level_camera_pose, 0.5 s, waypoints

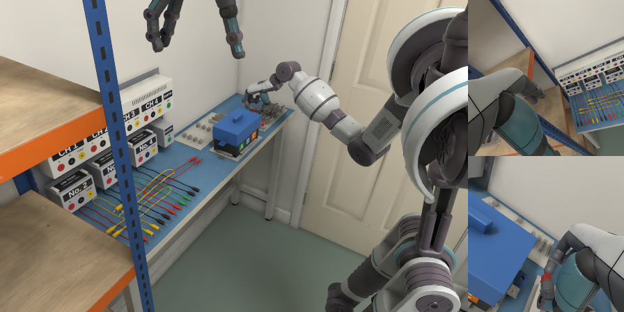R 122 753 1421, -6 100 4, -88 -7 48, 2, tips 23 41 133, 27 70 135, 9 55 80. L -53 199 617, 0 100 0, 96 0 -28, 119, tips 21 14 152, 30 -130 154, 6 -130 154. Base. Camera 1651, 2 58 81, 100 -4 0
R530688605494600504412493548002t500500500i500500500m500500500 L487550404500600500596500472119t500500500i500500500m500500500 B500500500

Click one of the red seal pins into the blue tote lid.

R531688604494600504415493552000t502508497i501493497
